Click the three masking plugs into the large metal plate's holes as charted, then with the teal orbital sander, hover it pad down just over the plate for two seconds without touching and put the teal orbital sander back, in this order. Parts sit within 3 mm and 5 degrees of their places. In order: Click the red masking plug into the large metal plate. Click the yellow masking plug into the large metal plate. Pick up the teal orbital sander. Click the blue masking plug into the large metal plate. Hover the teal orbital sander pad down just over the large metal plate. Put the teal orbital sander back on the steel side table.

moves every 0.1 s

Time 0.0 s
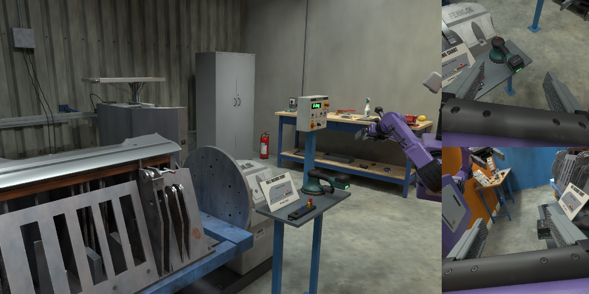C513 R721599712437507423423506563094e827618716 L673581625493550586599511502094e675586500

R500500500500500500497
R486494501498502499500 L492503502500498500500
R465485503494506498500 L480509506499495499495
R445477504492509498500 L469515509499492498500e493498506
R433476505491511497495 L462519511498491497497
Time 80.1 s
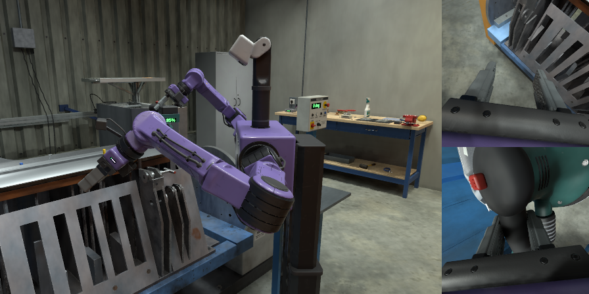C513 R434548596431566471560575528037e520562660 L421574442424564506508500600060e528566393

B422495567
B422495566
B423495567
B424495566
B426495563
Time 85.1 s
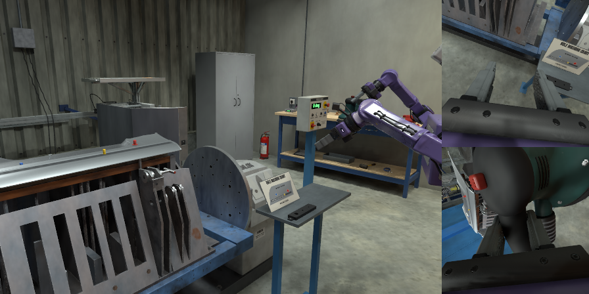C513 R679547686425566506566575496037e784562702 L595574557435564541554500584060e667565463

hold
hold
hold
hold
L500500498
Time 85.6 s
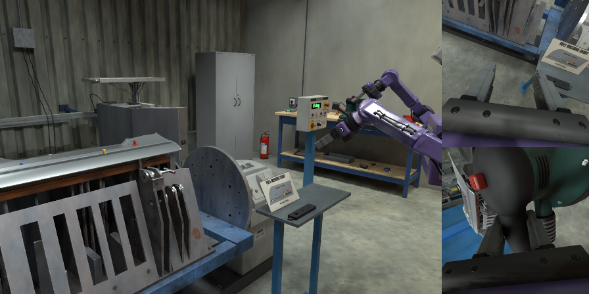C513 R680547687425566507566575496037e785562702 L595573557436564541554500584060e666565463

hold
hold
hold
R492514503500492501500 B500500500
R481531508500485500500
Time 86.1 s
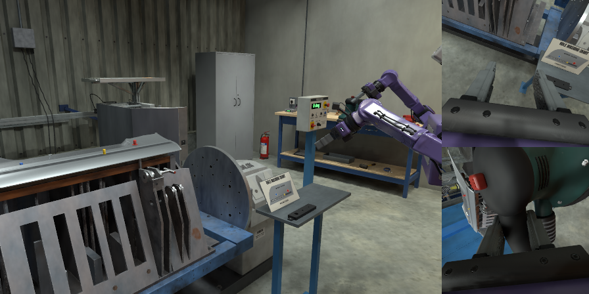C513 R679549687425566504566575499037e785562702 L595573557436564542554500584060e666565463

R472548513500479500500
R469552515500477500500
R468554515500477500500
R469553515500477500500
R470553514500477500500
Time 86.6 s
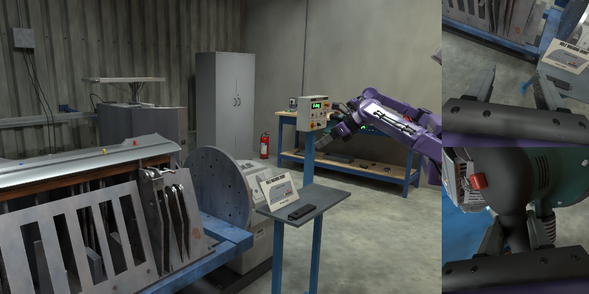C513 R665572693428566479563575521037e784565702 L595573557436564541554500584060e666565463

R471553514500477500500
R473554513500477500500
R475554513500477500500
R478555511500477499500
R481556509500479499500e461511505
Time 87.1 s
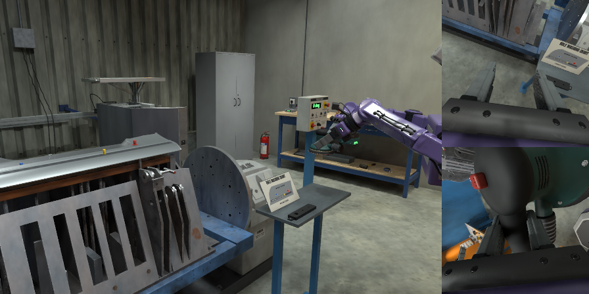C513 R654595699439566457552575541037e771567705 L595573558436564541554500584060e666565463

R484559507500485500500e466515502
R487562506500492500500e474518501
R492564504
R496564502
R500565500
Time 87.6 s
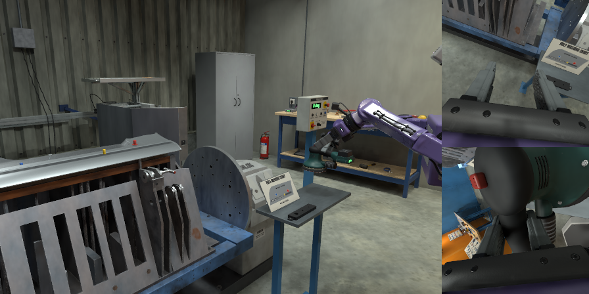C513 R649622702443566451548575546037e761574706 L595573557436564541554500584060e666565463

R501565499
R502566499
R502563498
R503550498
R503535498
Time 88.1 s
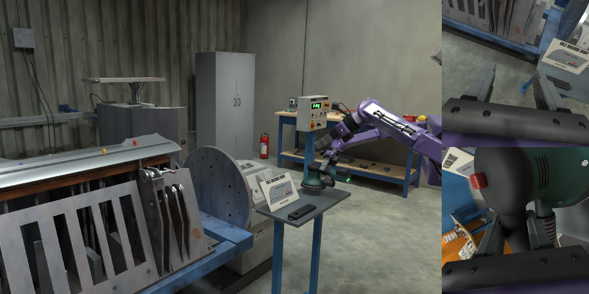C513 R648649702444567451548575546037e756583705 L595574557436564541554500584060e666565463

R502521498
R502514499
R502512498
R502511499
R502507499
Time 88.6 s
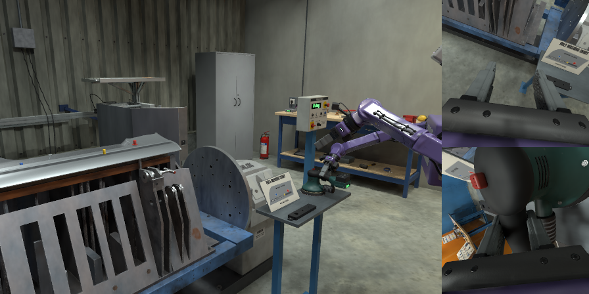C513 R648657702444567451548574546037e753586704 L595573557436564541554500584060e666565463

hold
hold
hold
R502499499
hold
R501502498499500499525
